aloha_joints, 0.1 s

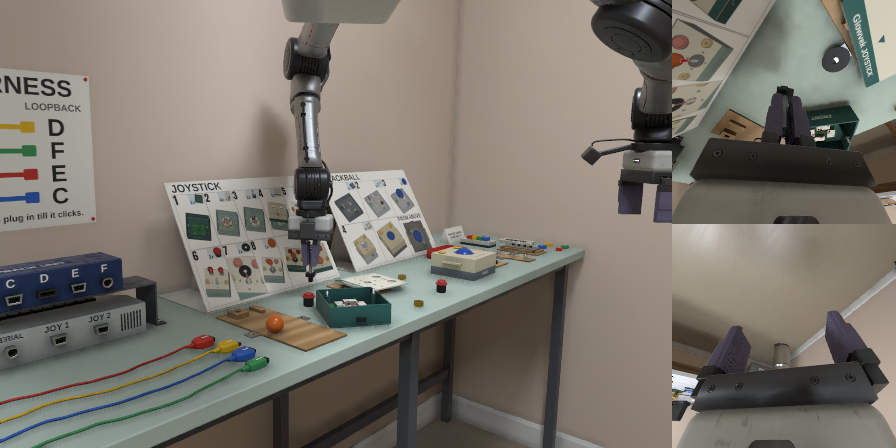R joints 59 -6 -88 50 62 -74 60, 537 87 247, 0 0 -100, 0 100 0, 94. L joints -36 64 -56 102 -8 -34 -19, -41 409 90, 0 0 -100, 98 -20 0, 8. Torso joints 735. Base. Camera -45 -825 362, 5 99 -15, 100 -5 1
[-0.627, 1.122, -0.979, 1.787, -0.145, -0.586, -0.328, 0.09, 1.023, -0.100, -1.537, 0.880, 1.083, -1.300, 1.040, 1.00, 0.735, 0.000, 0.000, 0.000]

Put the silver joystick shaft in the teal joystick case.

[-0.593, 1.090, -0.957, 1.938, -0.048, -0.766, -0.292, 0.06, 1.023, -0.099, -1.537, 0.882, 1.083, -1.301, 1.041, 1.00, 0.735, 0.000, 0.000, 0.000]
